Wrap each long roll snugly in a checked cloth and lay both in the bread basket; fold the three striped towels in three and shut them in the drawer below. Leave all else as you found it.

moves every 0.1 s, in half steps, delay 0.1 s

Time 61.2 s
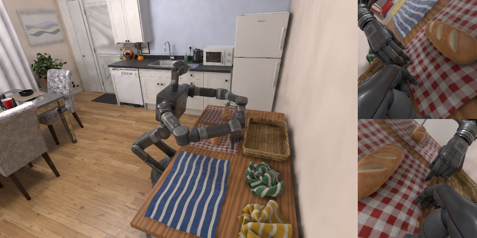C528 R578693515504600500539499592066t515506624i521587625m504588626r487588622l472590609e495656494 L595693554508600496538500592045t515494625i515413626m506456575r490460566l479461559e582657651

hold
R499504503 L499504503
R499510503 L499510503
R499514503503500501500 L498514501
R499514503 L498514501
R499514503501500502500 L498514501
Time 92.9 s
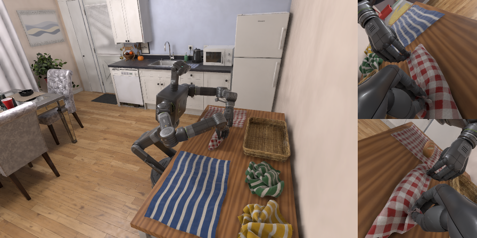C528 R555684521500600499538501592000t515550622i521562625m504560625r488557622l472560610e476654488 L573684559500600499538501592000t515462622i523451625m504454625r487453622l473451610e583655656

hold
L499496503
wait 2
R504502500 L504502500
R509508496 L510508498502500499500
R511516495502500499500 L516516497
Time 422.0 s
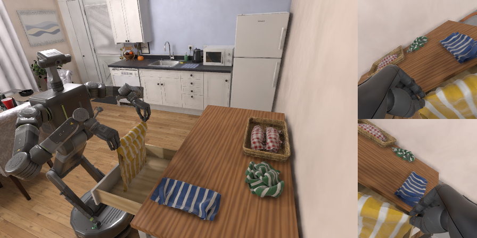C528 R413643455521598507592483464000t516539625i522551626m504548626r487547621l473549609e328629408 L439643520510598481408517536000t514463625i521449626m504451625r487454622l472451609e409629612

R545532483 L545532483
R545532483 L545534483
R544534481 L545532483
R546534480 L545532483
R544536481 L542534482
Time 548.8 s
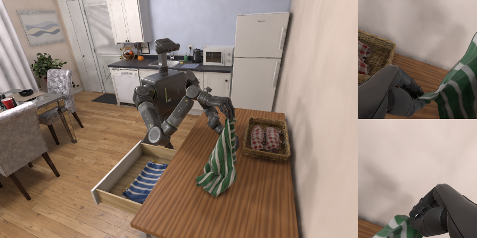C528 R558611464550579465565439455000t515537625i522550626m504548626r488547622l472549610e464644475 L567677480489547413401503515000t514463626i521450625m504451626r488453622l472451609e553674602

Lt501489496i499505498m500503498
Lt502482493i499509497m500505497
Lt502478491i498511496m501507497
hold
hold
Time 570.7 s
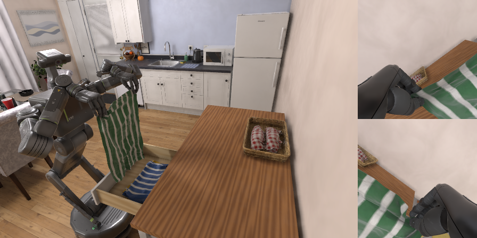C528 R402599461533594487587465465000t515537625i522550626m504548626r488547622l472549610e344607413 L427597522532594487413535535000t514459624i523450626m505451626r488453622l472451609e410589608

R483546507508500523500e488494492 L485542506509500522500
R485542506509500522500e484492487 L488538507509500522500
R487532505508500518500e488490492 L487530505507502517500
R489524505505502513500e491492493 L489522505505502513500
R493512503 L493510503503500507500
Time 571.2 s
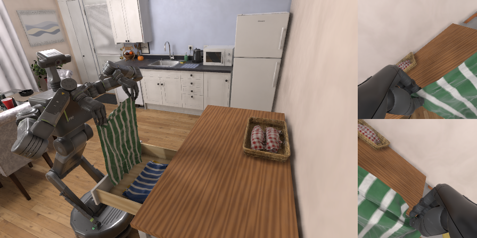C528 R398610462515599494591484463000t515537625i522550626m504548626r488547622l472549610e341605411 L423607524515599494409516538000t514459624i523450626m505451626r488453622l472451609e411592608

R494504502501500502500
hold
hold
hold
hold
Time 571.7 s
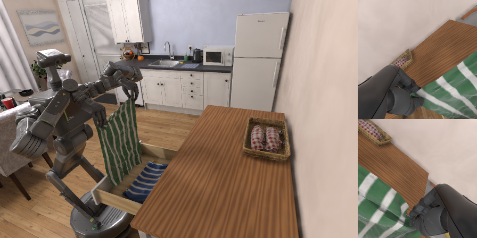C528 R397612463513599495592486462000t515537625i522550626m504548626r488547622l472549610e341605411 L423608524513599495408514538000t514458624i523450626m505451626r488453622l472451609e411592607

hold
hold
hold
hold
hold
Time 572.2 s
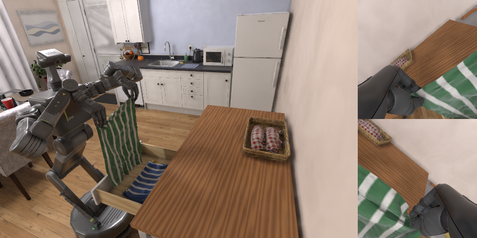C528 R397612463513599495592486462000t515537625i522550626m504548626r488547622l472549610e341605411 L423608524513599495408514538000t514458624i523450626m505451626r488453622l472451609e411592607

hold
hold
hold
hold
R501504508 L502500510
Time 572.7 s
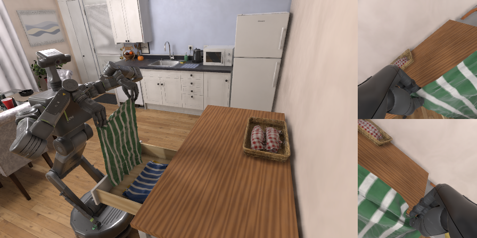C528 R397612463513599495592486462000t515537625i522550626m504548626r488547622l472549610e341605411 L423608524513599495408514538000t514458624i523450626m505451626r488453622l472451609e411592607

R505510517e506492504 L506504519
R510516524e507484506 L510508524
R512518523e502476504 L510510524
R513518514e499482498 L513510514
R515516504e497488497 L515510504
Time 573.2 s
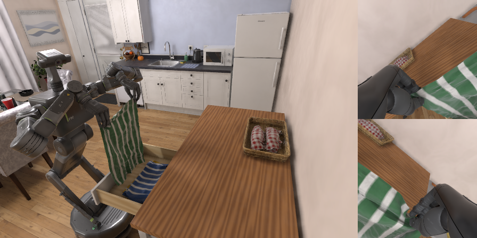C528 R400616467513599494592486462000t515537625i522550626m504548626r488547622l472549610e342601412 L425610528513599495408514538000t514458624i523450626m505451626r488453622l472451609e410595613

R521516493e491490495 L522514495
R527510486e490482496 L528510488
R529508486 L529508486
R529502487 L529502487
R529502487 L530500489
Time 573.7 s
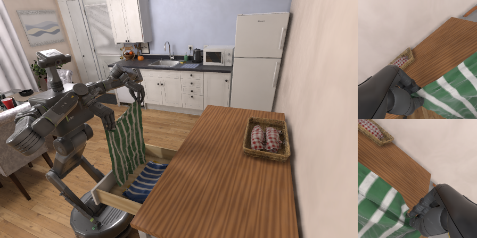C528 R407619465513599494592486462000t515537625i522550626m504548626r488547622l472549610e341599411 L432613526513599495408514538000t514458624i523450626m505451626r488453622l472451609e411597611

R529500487 L530500489
R529500487 L529500487
R529500487 L529500487
R529500487 L529500487
R529502487 L532500488
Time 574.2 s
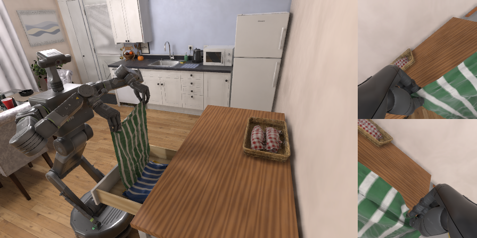C528 R416619462513599495592486462000t515537625i522550626m504548626r488547622l472549610e343601412 L441614523513599495408513538000t514458624i523450626m505451626r488453622l472451609e412598609

R529502487 L531500487
R529502487 L530500489
R529502487 L530502489
R530502489 L529502487
R529502487 L529504487
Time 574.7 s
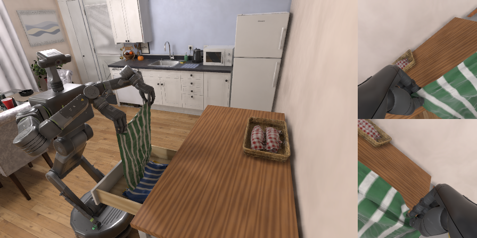C528 R424621459513599495592486462000t515537625i522550626m504548626r488547622l472549610e345602414 L449615520513599495408513538000t514458624i523450626m505451626r488453622l472451609e413599605

R529504487e507496506 L528504488
R529506487e507498506 L528504490
R528504488e513510510 L528504488
R528508488e515520509 L528508488e505500487
R528508488 L528510490
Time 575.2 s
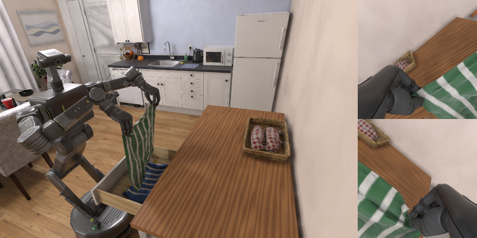C528 R432622456513599494592486462000t515537625i522550626m504548626r488547622l472549610e348603416 L457617517512599495408513538000t514458624i523450626m505451626r488453622l472451609e414600602

R526508489 L527506491
R522508491 L524508490
R518506492 L518506492
R513504495 L513504495
R506502498 L506500498
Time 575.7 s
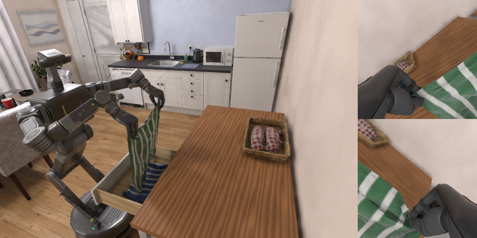C528 R438625453513599495592486462000t515537625i522550626m504548626r488547622l472549610e350605418 L463619514513599495408514538000t514458624i523450626m505451626r488453622l472451609e415601599

hold
R497498499
hold
hold
L498498501
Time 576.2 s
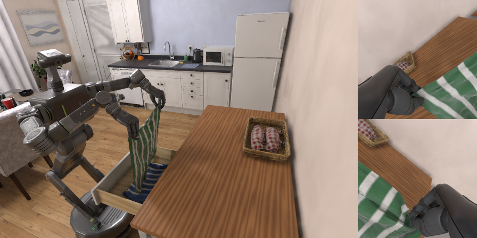C528 R438625453513599494592486462000t515537625i522550626m504548626r488547622l472549610e350605418 L463619514513599495408514538000t514458624i523450626m505451626r488453622l472451609e415601599

hold
hold
hold
R488490503 L489490505
R481484506 L482482508
R472476510 L472474510
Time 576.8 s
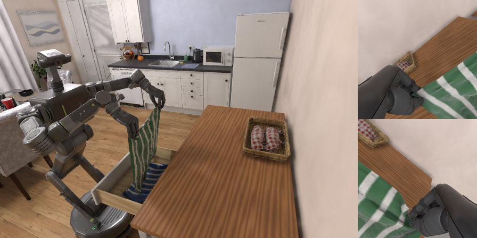C528 R437624454513599495591486462000t515537625i522550626m504548626r488547622l472549610e349605417 L462618515513599495408514538000t514458624i523450626m505451626r488453622l472451609e415600599

R466474512 L466470512
R462472514 L462470514
R461476515 L461472515
R461480515 L461478515
R461484515 L461482515
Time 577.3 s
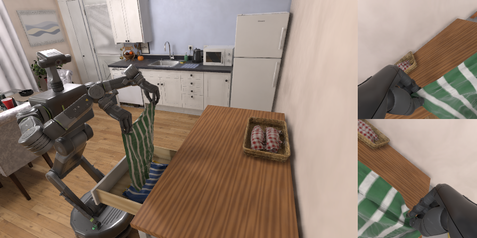C528 R428618457513599494591485462000t515537625i522550626m504548626r488547622l472549610e347602416 L453612518513599495408514538000t514458624i523450626m505451626r488453622l472451609e414598603

R461486515e489488489 L460486517
R459488515 L459486515
R457488516 L457488516
R454490515 L457490516e493488518
R454490515 L455492517
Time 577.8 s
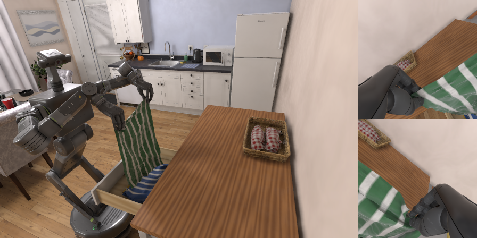C528 R418616461514599494591485462000t515537625i522550626m504548626r488547622l472549610e344600413 L443609522513599495408514538000t514458624i523450626m505451626r488453622l472451609e412596607

R455492517 L455492517
R457494516 L455494517
R457496516 L457494516
R455496517e487478495 L455496517
R453498518e478466490 L453498518
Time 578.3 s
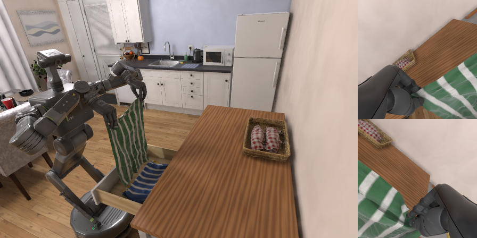C528 R408615465513599494591485462000t515537625i522550626m504548626r488547622l472549610e342598412 L433608526513599495408514538000t514458624i523450626m505451626r488453622l472451609e411595610

R451500517e476466489 L451500519
R451504517e477468492 L451504519
R455506517e482474494 L455506517
R462510514e485480496 L463510516
R472516510e487486495 L472514510
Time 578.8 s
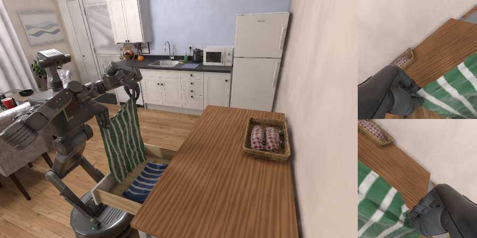C528 R397616469514599494591485462000t515537625i522550626m504548626r488547622l472549610e337591410 L422610530513599495408514538000t514458624i523450626m505451626r488453622l472451609e409594614

R481520506e489492494 L481520506
R489522505e493498494 L489522505
R493520503e498506496 L493522503
R494514502 L496514502
hold
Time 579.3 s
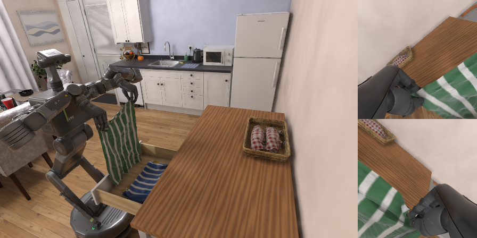C528 R394621470513599495592486462000t515537625i522550626m504548626r488547622l472549610e336591409 L419615531513599495408514538000t514458624i523450626m505451626r488453622l472451609e409596615

hold
R497498499
hold
hold
R504504498 L502504499
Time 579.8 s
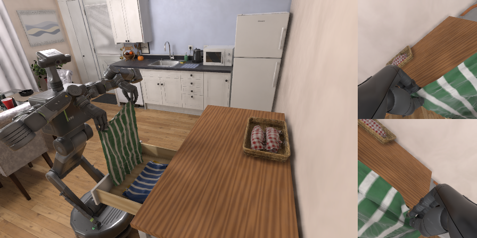C528 R394622470513599495591486462000t515537625i522550626m504548626r488547622l472549610e336591409 L419615531513599495408514538000t514458624i523450626m505451626r488453622l472451609e409597615

R509510496 L507510497
R515516494 L515514494
R518516492 L520514491
R524512490 L524512490
R526508489 L526508489
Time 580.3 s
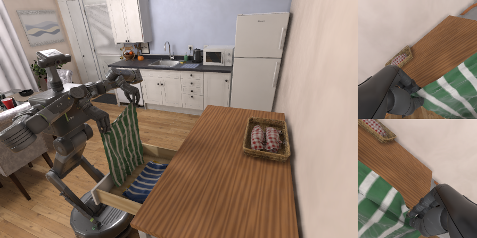C528 R398625468513599494592486462000t515537625i522550626m504548626r488547622l472549610e336594409 L423619529513599495408514538000t514458624i523450626m505451626r488453622l472451609e410599615

R528506488 L528506490
R528506488 L528506490
R528504488 L528504490
R528504488 L528502488
R526502489 L528502488
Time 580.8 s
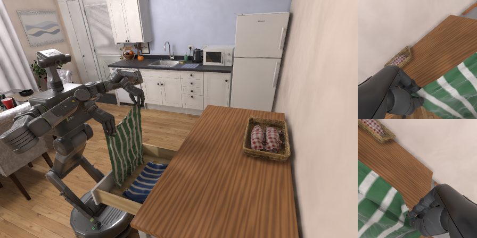C528 R406627465513599495592486462000t515537625i522550626m504548626r488547622l472549610e337596409 L431620527513599495408514538000t514458624i523450626m505451626r488453622l472451609e411601613

R528502488 L526502489
R528500488 L527502491
R528502488 L528500490
R528500488 L528500488
R528502488 L528500488
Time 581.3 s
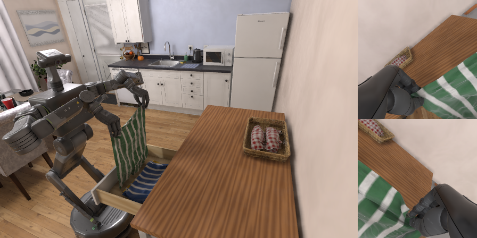C528 R413628463513599495592486462000t515537625i522550626m504548626r488547622l472549610e339597410 L438621524513599495408513538000t514458624i523450626m505451626r488453622l472451609e412602611

R528502488e506500504 L528502488e504498494
R528502488e507496506 L528502490
R526500489 L528500490
R526500489 L528500488
R528500488 L528500488
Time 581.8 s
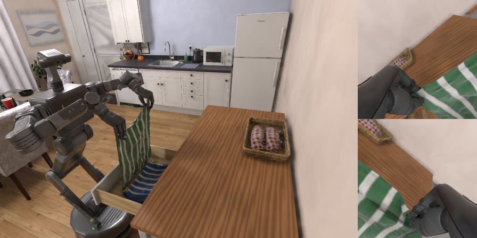C528 R421629460513599495592486462000t515537625i522550626m504548626r488547622l472549610e341597412 L446622521513599495408514538000t514458624i523450626m505451626r488453622l472451609e413602608

R528502488 L526502489
R526502489 L525500492
R522502491 L523500492
R518500492 L518500492
R513498495 L513500495
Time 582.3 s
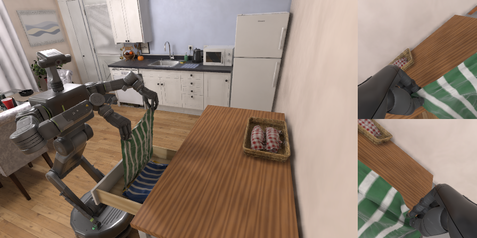C528 R428630457513599495592486462000t515537625i522550626m504548626r488547622l472549610e343598413 L453623518513599495408514538000t514458624i523450626m505451626r488453622l472451609e414603605

L506498498
hold
hold
R497498499
hold
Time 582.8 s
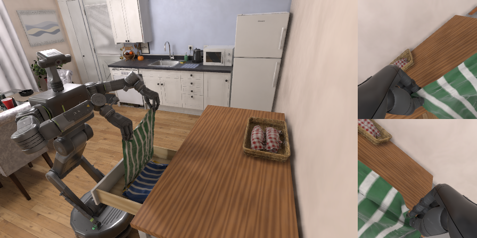C528 R429629457513599494592486462000t515537625i522550626m504548626r488547622l472549610e344599413 L454623518513599495408514538000t514458624i523450626m505451626r488453622l472451609e414603605

hold
hold
L498498501
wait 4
R506498498 L506498498
R513498495 L513498495
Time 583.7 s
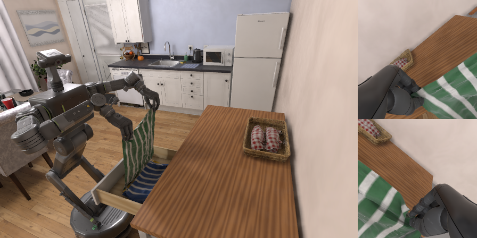C528 R429630457513599495591486462000t515537625i522550626m504548626r488547622l472549610e344599413 L454623518513599495408514538000t514458624i523450626m505451626r488453622l472451609e414603604

R520500491 L520500491
R526500489 L526500489
R528500488 L528500488
R526502489 L527500491
R526502489 L527502491
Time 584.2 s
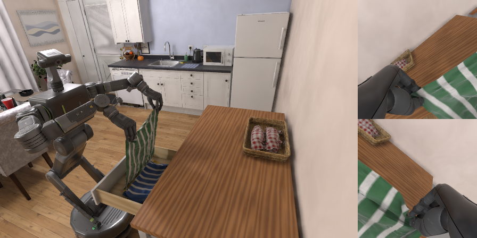C528 R435630454513599494592486462000t515537625i522550626m504548626r488547622l472549610e346599415 L460624515513599495408513538000t514458624i523450626m505451626r488453622l472451609e415603601

R526504489 L526502489
R526504489 L526504489
R526506489e511500511 L527506491e503496486
R525510492e514500512 L526508489
R524512490 L524510490
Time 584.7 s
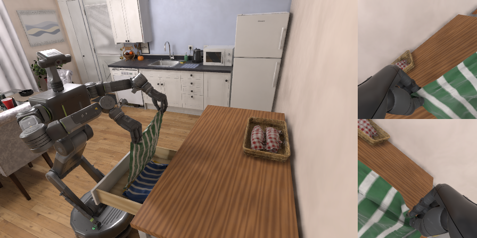C528 R442632451513599495592486462000t515537625i522550626m504548626r488547622l472549610e349600418 L467626513513599495408513538000t514458624i523450626m505451626r488453622l472451609e416603597

R524516490 L522514491
R524516490 L523516492
R522516491 L522516491
R519516490 L521518493
R518518492 L519518494
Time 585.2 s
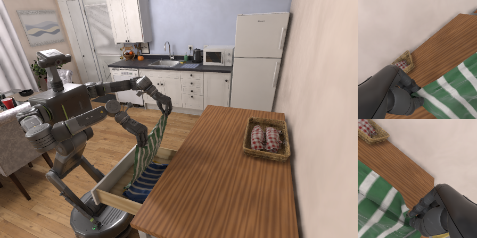C528 R449636449513599495592486462000t515537625i522550626m504548626r488547622l472549610e352603420 L474630510513599495408513538000t514458624i523450626m505451626r488453622l472451609e416605593

R517520493 L517520493
R517522493 L517520493
R515522494 L517522493
R513522495 L513522495
R511520495 L511522495
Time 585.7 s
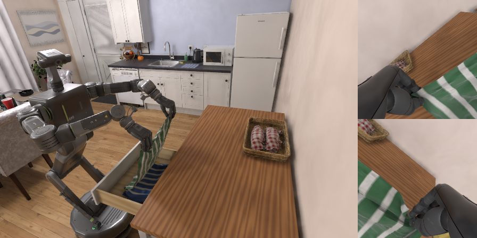C528 R453642447513599495592486462000t515537625i522550626m504548626r488547622l472549610e354606422 L479636508513599495408514538000t514458624i523450626m505451626r488453622l472451609e417608590

R507518497 L507516497
R505514496 L506512498
hold
hold
hold
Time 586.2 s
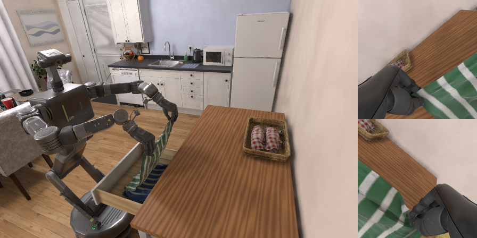C528 R456646446513599495592486462000t515537625i522550626m504548626r488547622l472549610e355608423 L481639507513599495408514538000t514458624i523450626m505451626r488453622l472451609e417610589

hold
hold
hold
R498498501
L499496503
hold
